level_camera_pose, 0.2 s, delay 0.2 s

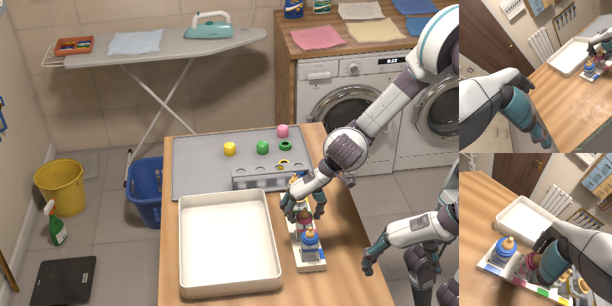R 161 1149 1182, 1 100 0, -100 1 -4, 54, tips 21 20 153, 30 95 155, 6 94 155. L 324 916 771, 0 100 -1, 99 0 -13, 119, tips 21 14 152, 30 -130 154, 6 -130 154. Base. Camera 1268, -4 60 80, 100 6 0
R540787545501600500400501496054t500500500i500500500m500500500 L581729443500600499599500487119t500500500i500500500m500500500 B500500500

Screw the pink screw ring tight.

R541784546500600500435501424058t500498500i500502500m500503500
